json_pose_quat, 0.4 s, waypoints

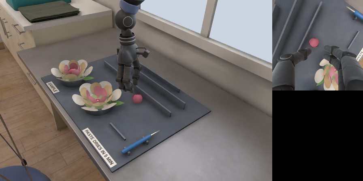R 513 -493 100, -5 -15 -99, -100 -6 6, 38, tips 0 -31 177, 15 29 178, -15 29 178. Base. Camera -132 -900 634, 69 41 -60, 53 -85 3
{"arm": {"position": [0.513, -0.493, 0.100], "rotation": [0.071, 0.728, -0.681, 0.033], "gripper": 0.038, "thumb": [0.000, -0.031, 0.177], "index": [0.015, 0.029, 0.178], "middle": [-0.015, 0.029, 0.178]}, "base": [0.000, 0.000, 0.000]}

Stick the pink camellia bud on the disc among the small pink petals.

{"arm": {"position": [0.528, -0.505, 0.085], "rotation": [0.102, 0.892, -0.439, -0.012], "gripper": 0.041, "thumb": [0.000, -0.032, 0.177], "index": [0.015, 0.032, 0.178], "middle": [-0.015, 0.032, 0.178]}}
